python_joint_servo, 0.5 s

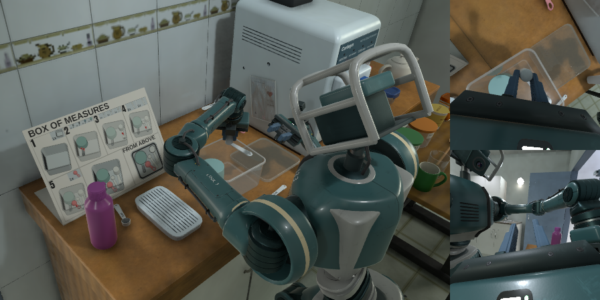R joints 16 21 4 107 -42 88 -74, 357 -149 255, -25 90 37, 94 14 30, 32. L joints 95 1 -90 73 84 -70 -151, 531 -126 156, 29 -29 -91, -70 -71 0, 23. Torso joints 329. Base. Camera -286 709 956, 57 -57 -59, -67 -74 6
right.servo_j([0.271, 0.369, 0.065, 1.866, -0.737, 1.537, -1.296])
right.gripper.move(0.032)
left.servo_j([1.667, 0.011, -1.569, 1.266, 1.460, -1.229, -2.632])
left.gripper.move(0.023)
torso.move(0.329)
base.move(0.000, 0.000, 0.000)

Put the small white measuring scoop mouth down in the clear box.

right.servo_j([0.276, 0.371, 0.065, 1.871, -0.736, 1.531, -1.288])
left.servo_j([1.571, -0.055, -1.667, 1.167, 1.419, -1.125, -2.669])
left.gripper.move(0.015)
torso.move(0.326)
